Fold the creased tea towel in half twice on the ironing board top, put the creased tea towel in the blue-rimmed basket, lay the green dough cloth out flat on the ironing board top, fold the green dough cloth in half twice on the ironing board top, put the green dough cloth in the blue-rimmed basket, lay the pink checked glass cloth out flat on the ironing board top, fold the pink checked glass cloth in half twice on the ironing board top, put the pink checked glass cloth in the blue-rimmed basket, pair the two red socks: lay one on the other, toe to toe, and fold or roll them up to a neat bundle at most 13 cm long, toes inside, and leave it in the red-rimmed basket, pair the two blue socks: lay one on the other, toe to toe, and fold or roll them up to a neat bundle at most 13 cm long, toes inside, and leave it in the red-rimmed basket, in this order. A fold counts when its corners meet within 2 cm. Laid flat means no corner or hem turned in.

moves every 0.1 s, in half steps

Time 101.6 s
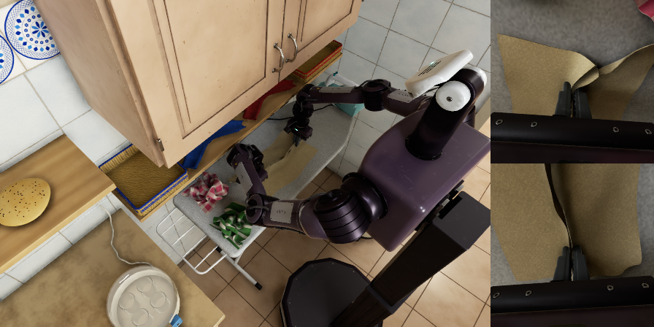C554 R553813504494600494427500568003e611707472 L505813451506600506427500568003e510728372

R508470494 L507472492
R511460490 L508462489
R513456486 L509458487
R513456486 L512456487
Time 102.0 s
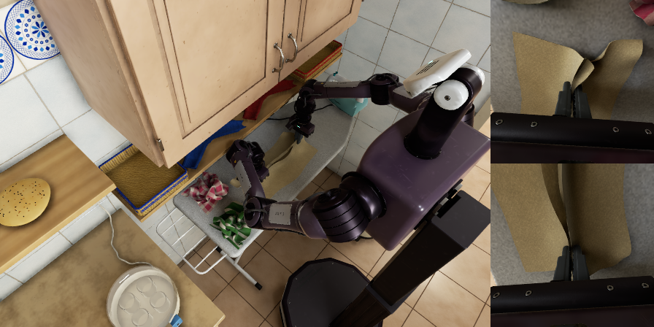C554 R554806503494600494427500568003e619704477 L506806449506600507427500568003e509729369

R512456487498500501500 L512456487502500499500
R513456486496500502500 L511454490504500498500e486490498
R515456486496500502500 L512454492503500496500e453460499
R513456486497500504500 L513458486503500496500e438446498
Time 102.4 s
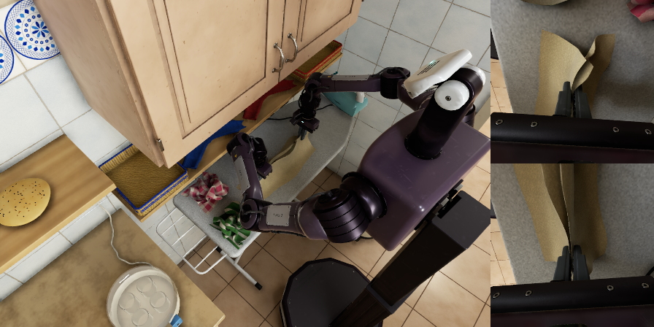C554 R557796500493599492427500568003e627700480 L509796448507599509427499568003e504725367

R514456484497500504500 L512458480503500496500e449450492
R517456480495500503500 L517456480502500495500e458456492
R521458480495500503500 L519458479502500495500e466462490
R521464480496500505500 L520464478503500496500e474472489
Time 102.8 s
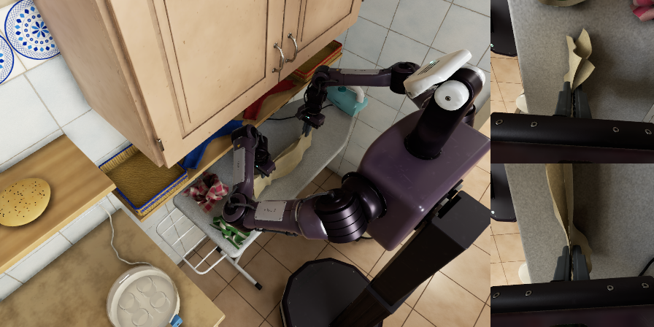C554 R561787497490599490427500568003e635697482 L512787444509599511426500568003e494716364

R521472480 L521472480503500496500e479478486
R524482477496498502500 L520482478503500496500e482482487
R524490477 L521490476e485482488
R526494476 L523494475e486482489
